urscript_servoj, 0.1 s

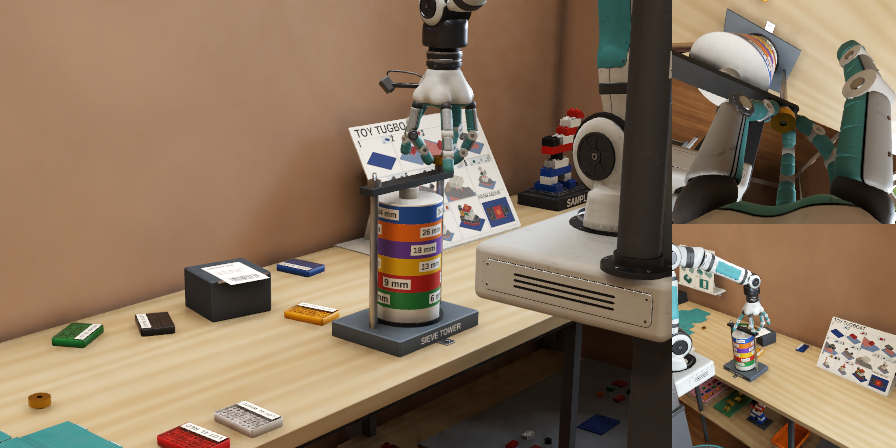R joints 14 -1 122 0 60 105, 448 -93 291, 0 0 -100, -49 -87 0, 28, tips 0 -23 146, 89 -29 145, 16 14 145, -7 21 146, -96 -31 142. Torso joints 653. Base. Camera -659 1411 646, 65 -72 -25, -74 -67 0
servoj([0.2396, -0.0249, 2.1278, 0.0059, 1.0402, 1.8372])
rq_move(209)
set_thumb([0.000, -0.023, 0.146])
set_index([0.089, -0.029, 0.145])
set_middle([0.016, 0.014, 0.145])
set_ring([-0.007, 0.021, 0.146])
set_little([-0.096, -0.031, 0.142])
set_torso([0.653])
set_base([0.000, 0.000, 0.0000])

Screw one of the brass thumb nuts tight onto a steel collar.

rq_move(191)
set_thumb([0.000, -0.030, 0.146])
set_index([0.098, -0.032, 0.140])
set_middle([0.019, 0.022, 0.145])
set_ring([-0.015, 0.027, 0.146])
set_little([-0.102, -0.033, 0.138])
set_base([0.000, 0.000, 0.0005])
